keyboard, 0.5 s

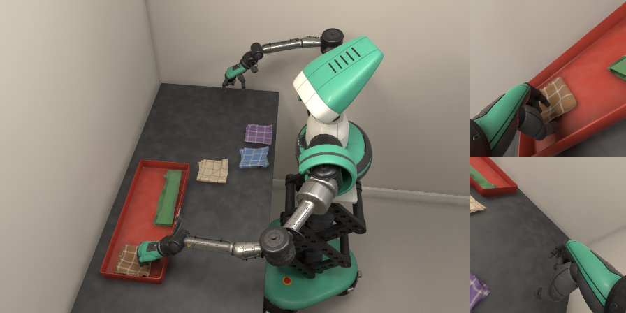R -8 1209 1542, 0 100 -1, -100 0 -5, 47, tips 15 4 124, 15 89 125, 6 43 74, -10 40 66, -21 39 59. L -312 1343 729, -15 99 1, 98 15 -12, 20, tips 15 -22 124, 16 -71 125, 6 -43 75, -10 -40 66, -22 -40 59. Base. Camera 2229, 0 74 68, 100 0 0

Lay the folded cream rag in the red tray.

L> d11 r48 w8 k1 e4 l4
